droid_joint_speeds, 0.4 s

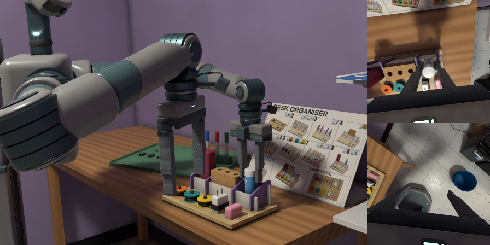R joints 88 93 -67 132 -76 105 -100, 349 -481 971, 0 0 -100, -63 -78 0, 128. L joints 91 -1 -98 71 94 -83 99, 631 -116 830, 0 0 -100, 45 -89 0, 51. Torso joints 610. Base. Camera 158 -1353 1269, 21 96 -20, 97 -22 -4

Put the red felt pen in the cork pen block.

[0.00, 0.00, 0.00, 0.00, 0.00, 0.00, 0.00, 0.00, 0.10, 0.03, 0.07, 0.03, 0.07, -0.10, 0.00, 0.60, 0.000, 0.000, 0.000, 0.000]
